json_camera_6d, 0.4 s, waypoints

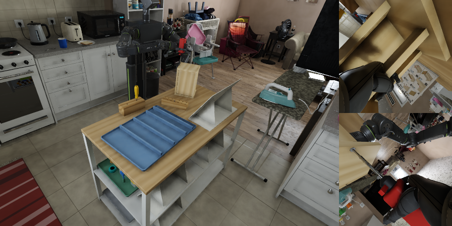R 130 -508 1550, 95 28 -18, 28 -42 86, 29, tips 8 0 106, 23 46 100, 4 38 100, -12 40 99, -25 50 90. L 220 -307 1716, 92 28 -28, 40 -61 69, 0, tips 17 -64 75, 20 -49 101, 5 -30 74, -9 -21 60, -24 -89 85. Base. Camera 1646, 7 -82 -57
{"right": {"position": [0.130, -0.508, 1.550], "rotation": [-0.164, 0.865, 0.474, 0.282, -0.419, 0.863], "gripper": 0.029, "thumb": [0.008, 0.000, 0.106], "index": [0.023, 0.046, 0.100], "middle": [0.004, 0.038, 0.100], "ring": [-0.012, 0.040, 0.099], "little": [-0.025, 0.050, 0.090]}, "left": {"position": [0.220, -0.307, 1.716], "rotation": [-0.023, 0.745, 0.667, 0.398, -0.605, 0.689], "gripper": 0.000, "thumb": [0.017, -0.064, 0.075], "index": [0.020, -0.049, 0.101], "middle": [0.005, -0.030, 0.074], "ring": [-0.009, -0.021, 0.060], "little": [-0.024, -0.089, 0.085]}, "base": [0.000, 0.000, 0.000]}

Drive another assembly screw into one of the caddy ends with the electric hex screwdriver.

{"right": {"position": [0.132, -0.493, 1.552], "rotation": [-0.162, 0.861, 0.483, 0.312, -0.419, 0.852], "gripper": 0.015, "thumb": [0.010, 0.023, 0.108], "index": [0.016, 0.032, 0.093], "middle": [0.005, 0.031, 0.095], "ring": [-0.009, 0.032, 0.093], "little": [-0.020, 0.042, 0.087]}, "left": {"position": [0.222, -0.307, 1.716], "rotation": [-0.032, 0.757, 0.652, 0.388, -0.592, 0.707], "gripper": 0.000, "thumb": [0.024, -0.076, 0.051], "index": [0.017, -0.036, 0.096], "middle": [0.005, -0.025, 0.064], "ring": [-0.010, -0.018, 0.053], "little": [-0.024, -0.089, 0.085]}, "base": [0.000, 0.001, 0.000]}
